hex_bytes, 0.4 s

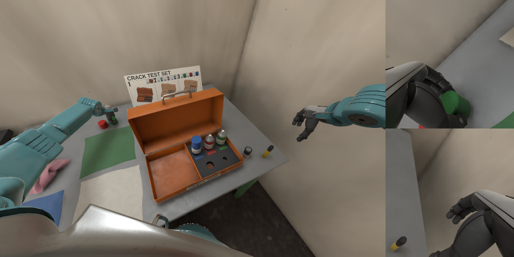R 394 364 313, 0 100 0, 36 0 93, 66, tips 15 6 124, 21 87 126, 4 88 125. L -482 550 553, -1 100 3, 41 3 -91, 35, tips 16 -20 124, 21 -70 125, 4 -71 125. Base. Head 14 49. Camera 1406, 0 75 66, 100 0 0

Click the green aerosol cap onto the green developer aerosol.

8008008008008008004DC80080080080080080080080080081080D4DF800800800C9E7FA7E37F57FA810807800800800800800800800800
